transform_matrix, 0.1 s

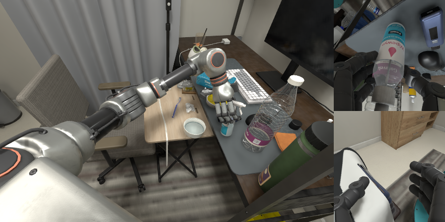R -77 -390 671, -90 16 -41, 11 98 14, 70, tips 0 -45 145, 23 43 146, 0 43 146, -23 43 146. L 616 8 862, -10 -55 -83, 99 -6 -8, 37, tips 0 27 144, 23 -27 147, 0 -27 146, -23 -12 145. Base. Head 28 45. Camera 122 38 1309, 63 33 -71, 47 -88 0
right matrix: -0.429 0.113 -0.896 -0.077 -0.082 0.983 0.163 -0.390 0.900 0.143 -0.412 0.671; gripper: 0.070; thumb: 0.000 -0.045 0.145; index: 0.023 0.043 0.146; middle: 0.000 0.043 0.146; ring: -0.023 0.043 0.146
left matrix: 0.005 0.995 -0.102 0.616 0.830 -0.061 -0.555 0.008 -0.558 -0.082 -0.826 0.862; gripper: 0.037; thumb: 0.000 0.027 0.144; index: 0.023 -0.027 0.147; middle: 0.000 -0.027 0.146; ring: -0.023 -0.012 0.145
base: 0.000 0.000 0.000
head: 0.489 0.784

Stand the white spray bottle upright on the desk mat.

right matrix: -0.429 0.114 -0.896 -0.077 -0.081 0.983 0.163 -0.390 0.900 0.143 -0.412 0.671; thumb: 0.000 -0.044 0.145; index: 0.023 0.043 0.147; middle: 0.000 0.043 0.147; ring: -0.023 0.043 0.147
left matrix: 0.004 0.995 -0.103 0.616 0.830 -0.061 -0.554 0.008 -0.557 -0.083 -0.826 0.860; gripper: 0.038; thumb: 0.000 0.028 0.144; index: 0.023 -0.028 0.147; middle: 0.000 -0.029 0.146; ring: -0.023 -0.013 0.145
head: 0.487 0.784
